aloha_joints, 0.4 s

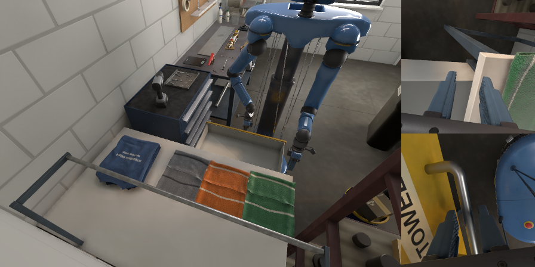R joints -47 -43 111 -19 -54 -34, 201 -173 717, 36 0 -93, -93 0 -36, 30. L joints -9 3 105 -2 -90 -82, 513 160 861, 31 0 -95, 95 0 31, 35. Torso joints 707. Base. Camera 1331 -99 1902, -63 -25 -74, -36 93 -2
[-0.150, 0.046, 1.839, -0.042, -1.570, -1.433, 0.37, -0.812, -0.752, 1.932, -0.328, -0.948, -0.601, 0.32, 0.707, 0.000, 0.000, 0.000]

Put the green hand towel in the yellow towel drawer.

[-0.151, 0.046, 1.838, -0.043, -1.570, -1.432, 0.37, -0.986, -0.801, 2.014, -0.343, -1.034, -0.429, 0.32, 0.707, 0.000, 0.000, 0.000]
